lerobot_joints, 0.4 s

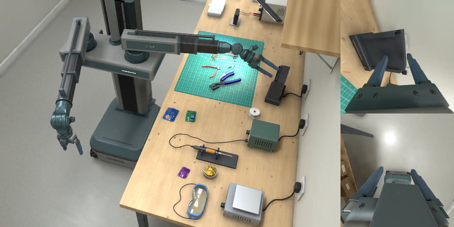R joints -20 126 152 0 -90 20, 689 59 16, 0 0 -100, 0 -100 0, 80. L joints 99 73 91 39 -27 -134, -6 949 170, 14 93 -35, 9 34 93, 55. Torso joints 625. Camera 1408 816 1399, -61 -20 -77, -30 95 -1
{"right_j1.pos": -19.7, "right_j2.pos": 125.7, "right_j3.pos": 152.5, "right_j4.pos": 0.0, "right_j5.pos": -90.1, "right_j6.pos": 19.7, "right_grip.pos": 100, "left_j1.pos": 99.0, "left_j2.pos": 73.4, "left_j3.pos": 91.3, "left_j4.pos": 38.6, "left_j5.pos": -26.8, "left_j6.pos": -134.1, "left_grip.pos": 69, "t1.pos": 625.3}

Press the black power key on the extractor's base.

{"right_j1.pos": -19.7, "right_j2.pos": 125.8, "right_j3.pos": 152.5, "right_j4.pos": 0.0, "right_j5.pos": -90.1, "right_j6.pos": 19.7, "right_grip.pos": 100, "left_j1.pos": 99.0, "left_j2.pos": 68.7, "left_j3.pos": 86.3, "left_j4.pos": 28.5, "left_j5.pos": -33.6, "left_j6.pos": -124.9, "left_grip.pos": 19, "t1.pos": 625.3}
